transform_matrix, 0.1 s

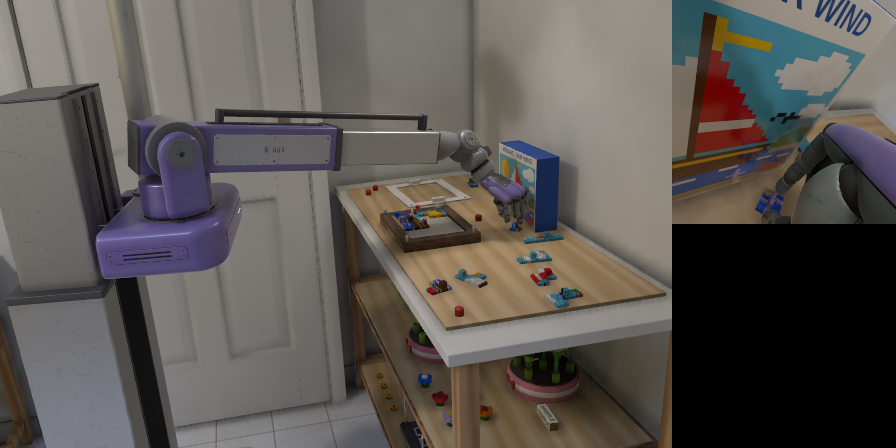R 817 288 40, 14 15 -98, 75 -67 0, 4, tips 15 30 122, 16 63 122, 6 36 87, -9 31 78, -18 33 70. Base. Camera 355 -1212 582, 1 95 -33, 100 -3 -8
matrix: 0.651 0.746 0.143 0.817 0.730 -0.666 0.153 0.288 0.209 0.004 -0.978 0.040; gripper: 0.004; thumb: 0.015 0.030 0.122; index: 0.016 0.063 0.122; middle: 0.006 0.036 0.087; ring: -0.009 0.031 0.078; little: -0.018 0.033 0.070
base: 0.000 0.000 0.000

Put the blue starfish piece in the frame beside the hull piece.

matrix: 0.647 0.749 0.141 0.817 0.734 -0.662 0.153 0.288 0.209 0.005 -0.978 0.033; gripper: 0.001; thumb: 0.015 0.034 0.122; index: 0.016 0.064 0.122; middle: 0.007 0.036 0.087; ring: -0.009 0.031 0.077; little: -0.018 0.032 0.071
